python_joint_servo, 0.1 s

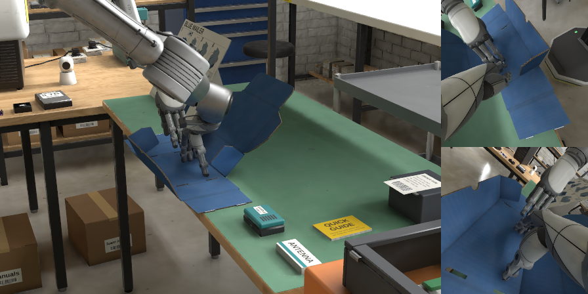R joints 45 33 -80 90 75 -36 -36, 521 -25 797, 1 2 -100, -4 100 2, 97, tips 9 -7 134, 25 108 136, 7 105 134, -12 109 131. L joints 70 46 -116 107 57 -35 11, 497 180 841, -7 42 -90, -15 89 43, 38, tips 30 -104 101, 29 -155 105, 5 -163 114, -18 -156 106. Torso joints 884. Base. Camera -53 -1641 1477, 35 87 -35, 93 -38 -2
right.servo_j([0.793, 0.580, -1.392, 1.577, 1.312, -0.629, -0.626])
right.gripper.move(0.097)
right.move_thumb(0.009, -0.007, 0.134)
right.move_index(0.025, 0.108, 0.136)
right.move_middle(0.007, 0.105, 0.134)
right.move_ring(-0.012, 0.109, 0.131)
left.servo_j([1.230, 0.799, -2.018, 1.871, 1.004, -0.613, 0.197])
left.gripper.move(0.038)
left.move_thumb(0.030, -0.104, 0.101)
left.move_index(0.029, -0.155, 0.105)
left.move_middle(0.005, -0.163, 0.114)
left.move_ring(-0.018, -0.156, 0.106)
torso.move(0.884)
base.move(0.000, 0.000, 0.000)

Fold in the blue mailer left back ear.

right.servo_j([0.795, 0.569, -1.402, 1.561, 1.306, -0.640, -0.620])
right.gripper.move(0.098)
right.move_thumb(0.009, -0.005, 0.134)
right.move_middle(0.007, 0.108, 0.136)
left.servo_j([1.230, 0.776, -2.016, 1.836, 1.027, -0.603, 0.178])
left.gripper.move(0.039)
left.move_thumb(0.031, -0.104, 0.101)
left.move_middle(0.005, -0.166, 0.110)
left.move_ring(-0.019, -0.155, 0.107)
